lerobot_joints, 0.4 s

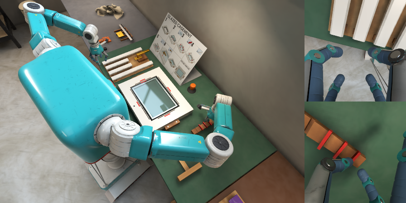R joints 59 62 -72 80 -96 68 -133, 520 -387 56, 8 3 -100, 95 -29 7, 15, tips 0 -14 123, 94 0 111, 0 14 123, -96 0 108. L joints 32 92 -52 133 -102 71 11, 293 387 105, 1 -1 -100, 75 -66 1, 58, tips 0 36 123, 35 0 123, 0 -36 123, -35 0 123. Torso joints 536. Base. Camera -37 -491 967, 36 39 -85, 74 -67 1
{"right_j1.pos": 59.5, "right_j2.pos": 62.1, "right_j3.pos": -72.2, "right_j4.pos": 80.3, "right_j5.pos": -96.3, "right_j6.pos": 67.8, "right_j7.pos": -132.6, "right_grip.pos": 12, "right_thumb_x.pos": 0.0, "right_thumb_y.pos": -14.0, "right_thumb_z.pos": 123.1, "right_index_x.pos": 93.9, "right_index_y.pos": 0.0, "right_index_z.pos": 110.7, "right_middle_x.pos": 0.0, "right_middle_y.pos": 14.3, "right_middle_z.pos": 123.2, "right_ring_x.pos": -96.4, "right_ring_y.pos": 0.0, "right_ring_z.pos": 108.4, "left_j1.pos": 32.3, "left_j2.pos": 92.1, "left_j3.pos": -51.8, "left_j4.pos": 133.3, "left_j5.pos": -102.0, "left_j6.pos": 71.1, "left_j7.pos": 10.8, "left_grip.pos": 46, "left_thumb_x.pos": 0.0, "left_thumb_y.pos": 35.7, "left_thumb_z.pos": 123.0, "left_index_x.pos": 35.1, "left_index_y.pos": 0.0, "left_index_z.pos": 123.3, "left_middle_x.pos": 0.0, "left_middle_y.pos": -35.7, "left_middle_z.pos": 123.3, "left_ring_x.pos": -35.2, "left_ring_y.pos": 0.0, "left_ring_z.pos": 123.4, "t1.pos": 535.9, "forward.pos": 0.0, "left.pos": 0.0, "turn_left.pos": 0.0}

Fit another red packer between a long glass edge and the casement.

{"right_j1.pos": 60.5, "right_j2.pos": 58.7, "right_j3.pos": -73.4, "right_j4.pos": 74.0, "right_j5.pos": -94.8, "right_j6.pos": 71.2, "right_j7.pos": -139.9, "right_grip.pos": 12, "right_thumb_x.pos": 0.0, "right_thumb_y.pos": -14.1, "right_thumb_z.pos": 123.0, "right_index_x.pos": 96.6, "right_index_y.pos": 0.0, "right_index_z.pos": 108.1, "right_middle_x.pos": 0.0, "right_middle_y.pos": 14.4, "right_middle_z.pos": 123.2, "right_ring_x.pos": -95.8, "right_ring_y.pos": 0.0, "right_ring_z.pos": 108.2, "left_j1.pos": 32.3, "left_j2.pos": 92.0, "left_j3.pos": -51.8, "left_j4.pos": 133.2, "left_j5.pos": -102.0, "left_j6.pos": 71.1, "left_j7.pos": 10.8, "left_grip.pos": 46, "left_thumb_x.pos": 0.0, "left_thumb_y.pos": 35.4, "left_thumb_z.pos": 123.7, "left_index_x.pos": 35.4, "left_index_y.pos": 0.0, "left_index_z.pos": 123.3, "left_middle_x.pos": 0.0, "left_middle_y.pos": -35.2, "left_middle_z.pos": 123.5, "left_ring_x.pos": -35.6, "left_ring_y.pos": 0.0, "left_ring_z.pos": 123.5, "t1.pos": 535.9, "forward.pos": 0.1, "left.pos": 0.0, "turn_left.pos": 0.0}
